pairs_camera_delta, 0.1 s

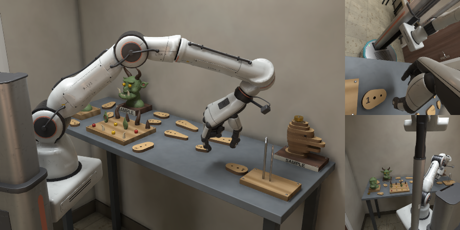R 169 106 1344, 7 80 60, -99 12 -5, 41, tips 22 23 177, 22 109 178, 9 62 105, -14 57 94, -30 55 84. Base. Camera 1513, -1 -94 -35

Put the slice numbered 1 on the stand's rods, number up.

position x=+5 y=+2 z=-1 rotation rx=-11.8 ry=-6.9 rz=-4.1 grip=+1 thumb thumb_x=-1 thumb_y=-1 thumb_z=+0 index index_x=+0 index_y=+1 index_z=+0 middle middle_x=+0 middle_y=+0 middle_z=+1 ring ring_x=+0 ring_y=+0 ring_z=+0 little little_x=+0 little_y=+0 little_z=+0 | base forward=+0 left=+0 turn_left=+0.0
